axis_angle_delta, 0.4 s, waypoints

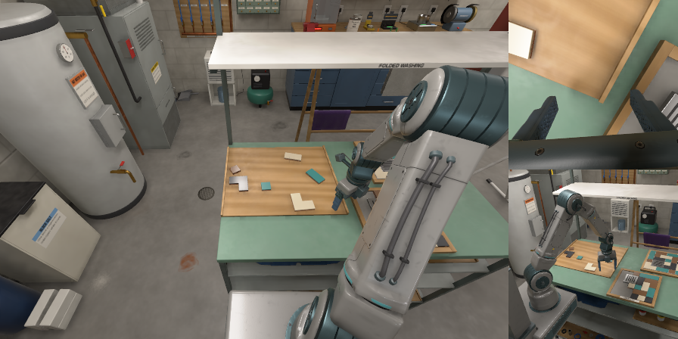R 474 -170 66, 0 0 -100, 52 -85 0, 88. Base. Camera 4 151 717, 69 1 -72, 2 -100 0

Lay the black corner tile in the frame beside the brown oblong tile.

position: 4.5 14.2 0.0; rotation: 0.01 0.00 1.00 21.9
base: 0.0 0.0 0.0
